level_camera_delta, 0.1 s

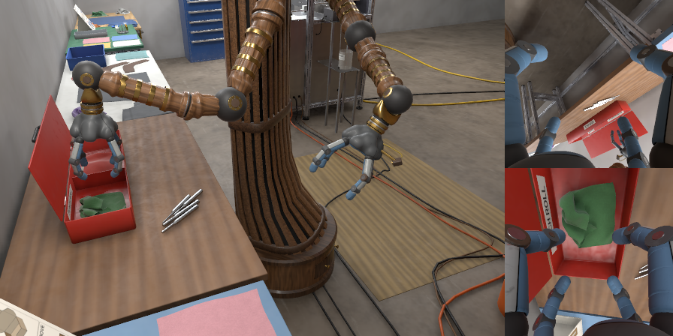R -495 569 1000, -12 99 -5, 90 9 -42, 99, tips 0 -60 179, 59 0 179, 0 59 179, -59 0 179. L 233 608 959, -57 81 -15, 28 2 -96, 160, tips 0 89 179, 90 0 179, 0 -90 179, -90 0 179. Base. Camera 1599, -2 51 86, 100 3 0

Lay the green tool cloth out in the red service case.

R494507510501498499490t500505500i495500500m500496500r505500500 L500500500500500500499t500500500i501500499m500501500r500500499 B500500500
